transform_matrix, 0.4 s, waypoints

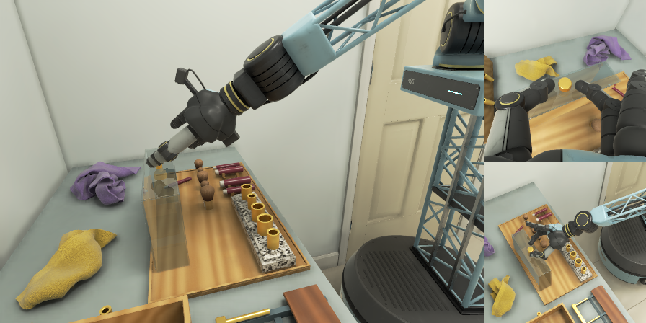R 873 330 205, 81 -11 -57, -14 -99 0, 35, tips 0 -31 176, 30 116 165, 0 28 178, -30 116 165. Base. Camera 697 876 417, 2 -92 -40, -100 -1 -4
matrix: 0.567 -0.137 0.812 0.873 -0.082 -0.991 -0.110 0.330 0.820 -0.005 -0.573 0.205; gripper: 0.035; thumb: 0.000 -0.031 0.176; index: 0.030 0.116 0.165; middle: 0.000 0.028 0.178; ring: -0.030 0.116 0.165
base: 0.000 0.000 0.000

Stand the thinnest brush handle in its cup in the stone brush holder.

matrix: 0.641 -0.068 0.764 0.866 -0.040 -0.998 -0.055 0.312 0.766 0.005 -0.642 0.224; thumb: 0.000 -0.030 0.176; index: 0.030 0.125 0.157; ring: -0.030 0.125 0.157
